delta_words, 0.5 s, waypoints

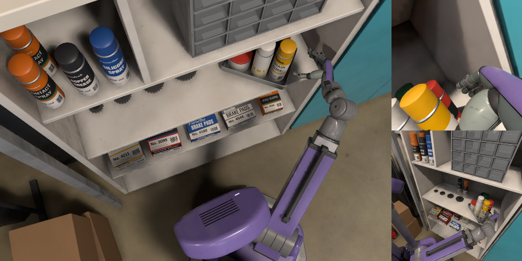R 357 1312 625, -76 41 51, 56 2 83, 88, tips 15 -4 122, 21 98 121, 4 99 123, -13 100 120, -28 97 101. Camera 1513, -1 96 28, 100 1 0

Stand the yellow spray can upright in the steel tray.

R right 20 up 67 near 44 cw 7 tipright 1t500501500i500500501m500500500r500499500l500500500
